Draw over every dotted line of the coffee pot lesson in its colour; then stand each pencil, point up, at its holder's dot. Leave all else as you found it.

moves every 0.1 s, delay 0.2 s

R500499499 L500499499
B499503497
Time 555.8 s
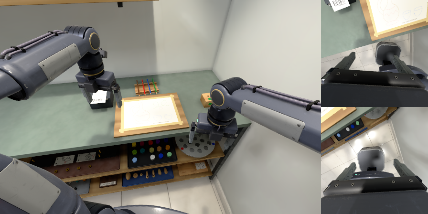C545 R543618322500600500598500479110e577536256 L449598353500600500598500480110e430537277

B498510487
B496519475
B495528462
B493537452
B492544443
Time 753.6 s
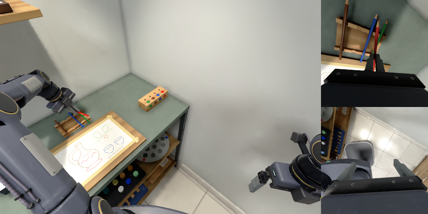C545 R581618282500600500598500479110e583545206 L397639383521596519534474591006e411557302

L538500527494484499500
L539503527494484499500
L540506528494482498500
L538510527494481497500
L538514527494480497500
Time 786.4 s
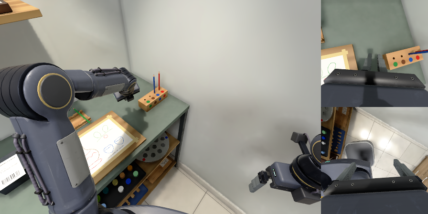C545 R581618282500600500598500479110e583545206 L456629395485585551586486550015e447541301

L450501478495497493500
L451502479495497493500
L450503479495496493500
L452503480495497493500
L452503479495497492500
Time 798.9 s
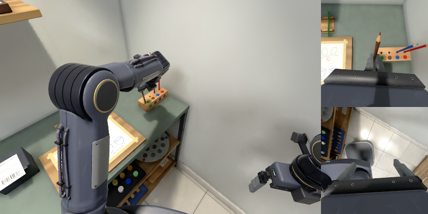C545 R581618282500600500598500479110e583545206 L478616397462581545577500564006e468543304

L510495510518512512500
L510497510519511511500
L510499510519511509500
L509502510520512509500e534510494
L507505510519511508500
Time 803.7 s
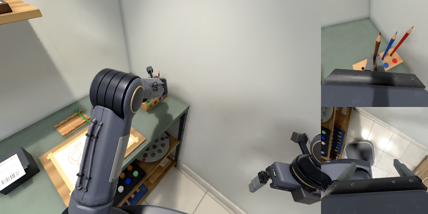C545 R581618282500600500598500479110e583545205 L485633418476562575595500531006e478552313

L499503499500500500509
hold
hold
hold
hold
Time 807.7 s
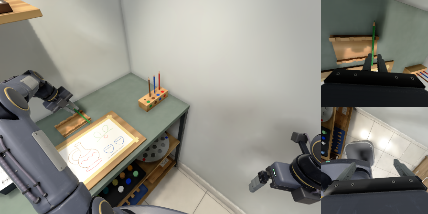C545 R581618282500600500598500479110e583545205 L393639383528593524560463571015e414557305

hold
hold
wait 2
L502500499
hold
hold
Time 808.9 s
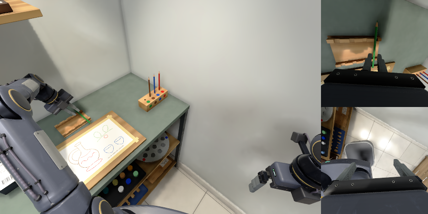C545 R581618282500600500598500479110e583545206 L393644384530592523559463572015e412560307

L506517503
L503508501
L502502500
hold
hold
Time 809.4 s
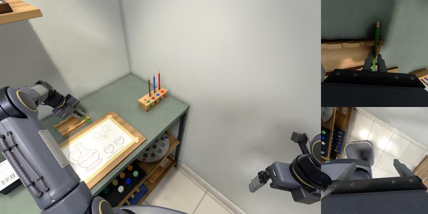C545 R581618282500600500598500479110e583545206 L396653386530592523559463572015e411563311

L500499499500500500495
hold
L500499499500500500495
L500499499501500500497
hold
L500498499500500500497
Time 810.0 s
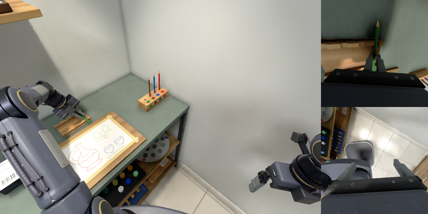C545 R581618282500600500598500479110e583545206 L396653386530592523559463572010e411564311

hold
L500499499500500500497
hold
hold
hold
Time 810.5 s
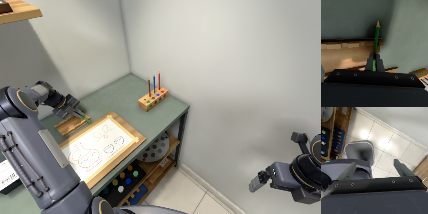C545 R581618282500600500598500479110e583545206 L396653386531592523559462571006e411564311

hold
L501492499
L501484499
L504480499499499501500
L508480499497498501500
L518481499495496501500
L527482500494494502500
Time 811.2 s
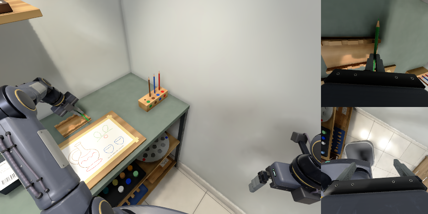C545 R581618282500600500598500479110e583545206 L396648386530593523559463572006e413561310

L537485500494493502500
L544488501494494502500
L548492501493494502500
L548495501494494501500
L550498501494494501500
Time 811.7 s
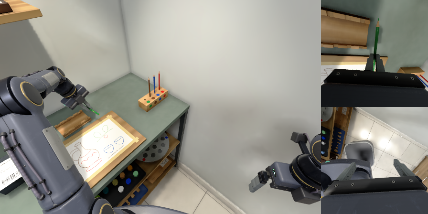C545 R581618282500600500598500479110e583545206 L412640387525595516552473581006e422554309

L550500501494494501500
L550502501494495500500
L550505501494494500500
L551508501494494500500
L549511501494493500500
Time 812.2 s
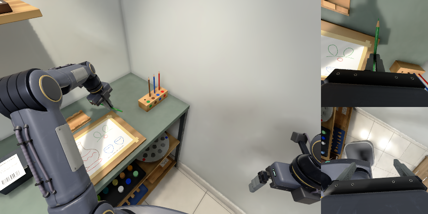C545 R581618282500600500598500479110e583545206 L439639388522597507543484589006e433551312

L543515501493493500500
L537518500492493500500
L524519500494494500500
L514519499496495499500
L506515499497498494500
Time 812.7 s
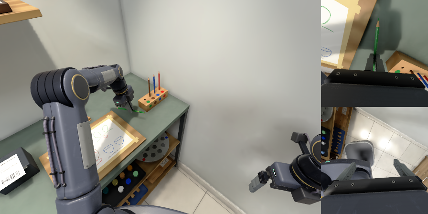C545 R581618282500600500598500479110e583545205 L464647389521598497531497595006e445555320

L501509499497500489500
L500503500497500487500
L500501499497500486500
L500501499496500485500
L500500499496500485500
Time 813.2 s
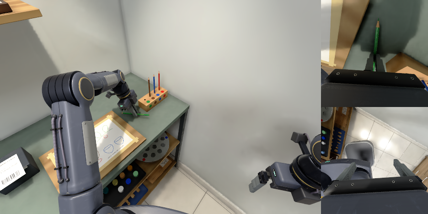C545 R581618282500600500598500479110e583545205 L468653389533594491527500596006e443561325

L500500499496500486500
L500500499496500486500
L500500499496500485500
L500500499497500485500
L500500499497500485500
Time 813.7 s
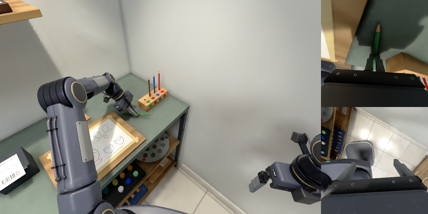C545 R581618282500600500598500479110e583545205 L468653389556581485526500596006e434569329

L500500499496501486500
L500500499496501488500
L500500499498500491500
L500500499501500501500
L499500499503500511500
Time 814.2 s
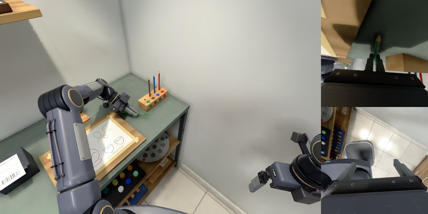C545 R581618282500600500598500479110e583545206 L469653389575563479527500596006e427578332

L500499499505500517500
L499499498505500519504
L499500499505501519500
L499500499505501517500
L500499499504500514500
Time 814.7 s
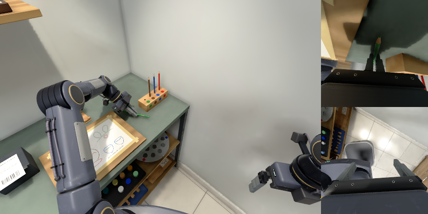C545 R581618282500600500598500479110e583545205 L468653389562577483526500597006e432571329

L499498499503500509500
L499500500502500505500
hold
hold
hold
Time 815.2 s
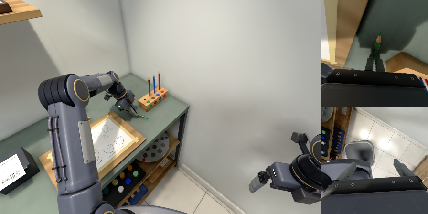C545 R581618282500600500598500479110e583545205 L468653389544589488527499596006e439564326

L500493499
L500486499500500501500
L500481499500501502500e500493494
L500481499501503505500
L499480499503506510500
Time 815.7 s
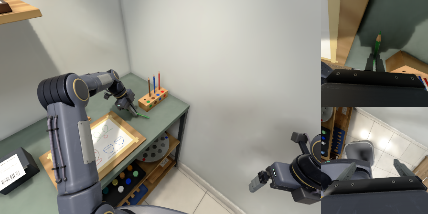C545 R581618282500600500598500479110e583545205 L468650389543590489527500596006e439562325

L499480499505508515500
L500479499507511519500
L500478499509512520500
L501478500510513521500
L503479501511512520500
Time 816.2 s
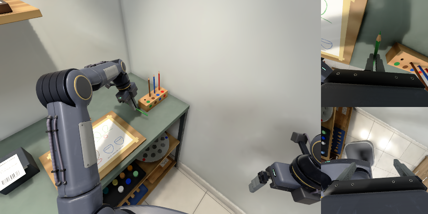C545 R581618282500600500598500479110e583545205 L468640389521597491539500592006e446556321

L504480502512512519500
L505479502513513519500
L506481502513512518500
L507482503514512518500
L507484504515512517500
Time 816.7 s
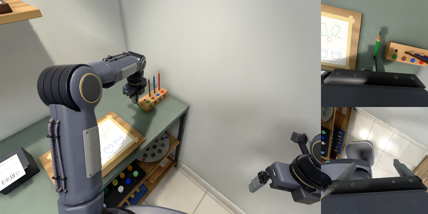C545 R581618282500600500598500479110e583545205 L469629390485598512559499581006e456547311

L507485505516513516500
L508486505517512516500
L508487506518512515500
L508489506519512514500
L508491506519512512500
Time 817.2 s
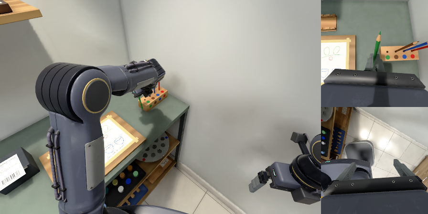C545 R581618282500600500598500479110e583545206 L474620392462581545576500565006e465541301

L508493507519512511500e519499489
L508495508520512511500e523502492
L507498508520513510500
L507500509520512509500
L506507511516509506500
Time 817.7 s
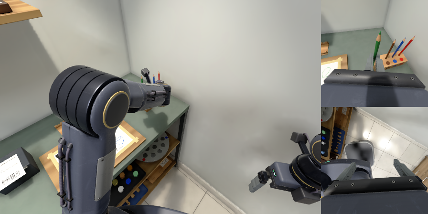C545 R581618282500600500598500479110e583545206 L478616397461548578589500545006e476540294

L504513513510506503500
L501516512505504502500
L499514509
L498508504
hold
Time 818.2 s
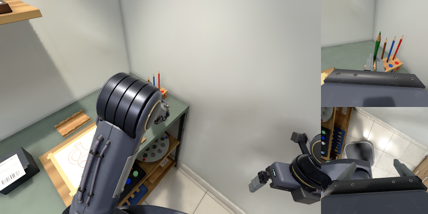C545 R581618282500600500598500479110e582545206 L481621403470524592595501531006e488547300

hold
hold
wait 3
L498500499
hold
hold
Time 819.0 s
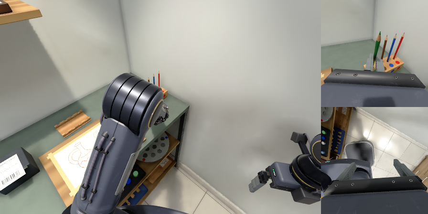C545 R581618282500600500598500479110e583545206 L481624404470524592595501531006e488549302

hold
L500501499
L500504500
L499504500
L499502499500500499500
L500501497
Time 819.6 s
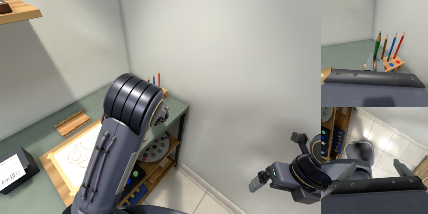C545 R581618282500600500598500479110e583545206 L481625404470524592595501531006e489549303

L500500495
L501500496499500500500
L500500498498500499500
L499501501493500498500
L497501504488500496500
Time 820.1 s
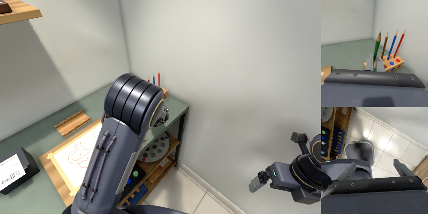C545 R581618282500600500598500479110e583545206 L481626403470525592595500531006e489549302

L496501506485499495500
L495501508485500495500
L495501510485500495500
L496501511486500495500
L498501507492500497500e488500507
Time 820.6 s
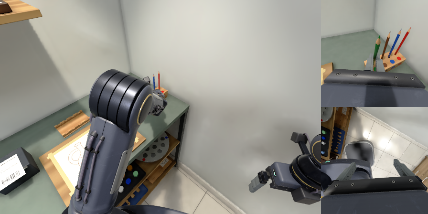C545 R581618282500600500598500479110e582545206 L480627406472545585595500531006e483546302

L499500502498501499500e499500501
hold
hold
L498504502498500499500
L497509504495500498500
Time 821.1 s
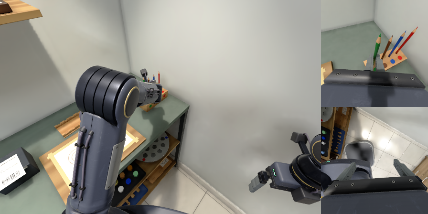C545 R581618282500600500598500479110e583545206 L479627409475558578595500531006e477546304

L497514503
L498516501499500500500
L500513499
L500508499500500500510
L499504499500500500509
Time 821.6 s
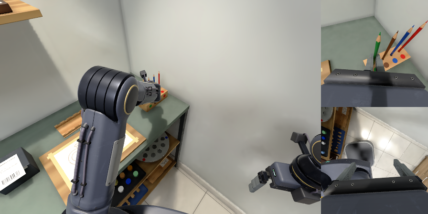C545 R581618282500600500598500479110e583545206 L479633411476562575595500531006e477548308

hold
hold
hold
hold
hold
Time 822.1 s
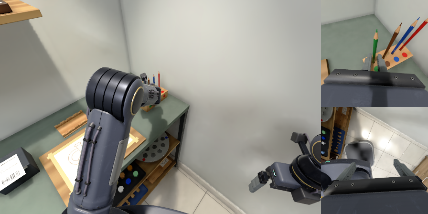C545 R581618282500600500598500479110e583545205 L479636411476562575595500531015e479549309

hold
hold
L502497491
L505496481
L509493470
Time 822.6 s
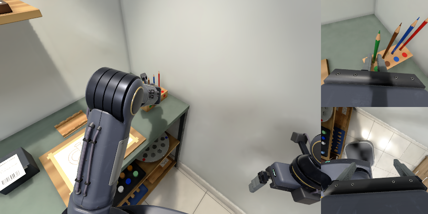C545 R581618282500600500598500479110e583545205 L479636411476562575595500531015e479549309

L511489464
L512484461
L511479462500499500529
L509475468
L507475476
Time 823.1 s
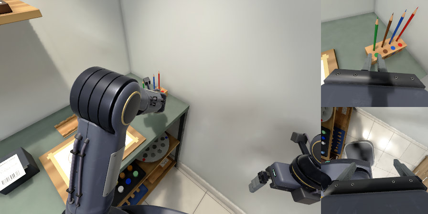C545 R581618282500600500598500479110e582545206 L484631395476562575595500531015e478542297

L503483486
hold
hold
hold
hold
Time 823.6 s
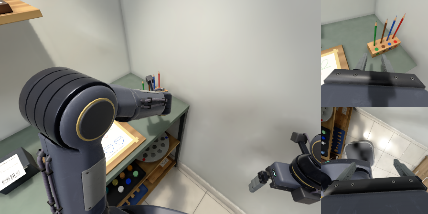C545 R581618282500600500598500479110e583545206 L487621385475562575595500531044e471537287

hold
hold
hold
hold
hold
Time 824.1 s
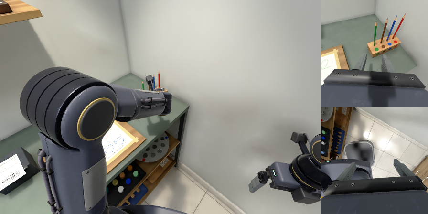C545 R581618282500600500598500479110e583545206 L487621385475562575595500531044e471537288

hold
hold
hold
hold
hold
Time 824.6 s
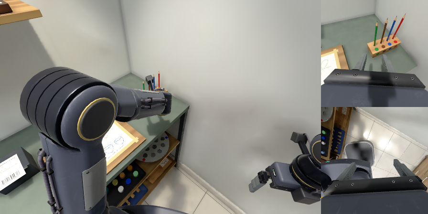C545 R581618282500600500598500479110e583545206 L487621385475562575595500531044e471537288

hold
hold
hold
hold
hold
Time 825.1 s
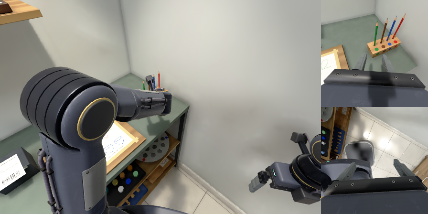C545 R581618282500600500598500479110e583545206 L487621385475562575595500531044e471537288

hold
hold
hold
hold
hold
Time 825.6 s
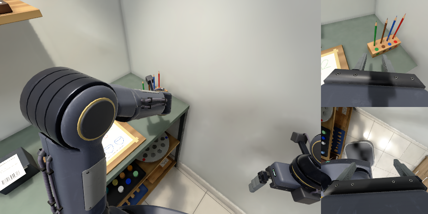C545 R581618282500600500598500479110e583545206 L487621385475562575595500531044e471537288

done
